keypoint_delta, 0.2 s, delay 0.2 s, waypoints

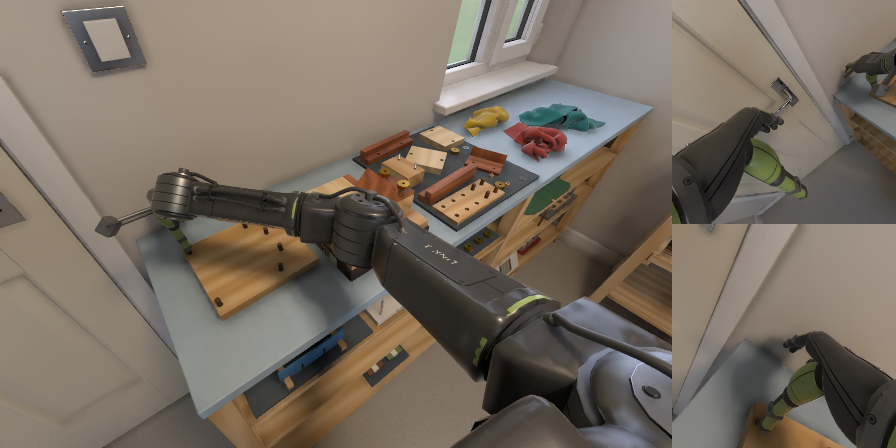R -351 453 480, -16 97 20, -61 -26 75, 96, tips 14 -21 118, 24 106 124, 7 106 125, -10 40 66, -21 39 59. L -498 194 180, 0 100 0, 45 0 -89, 96, tips 15 12 123, 21 -106 124, 4 -106 125, -13 -107 122, -28 -104 102. Base. Camera 513, 0 68 73, 100 0 0

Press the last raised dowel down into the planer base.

R503524500495502507497496507t505504503m500500500r500500500l500500500 L498502503501499500501499500 B500500500
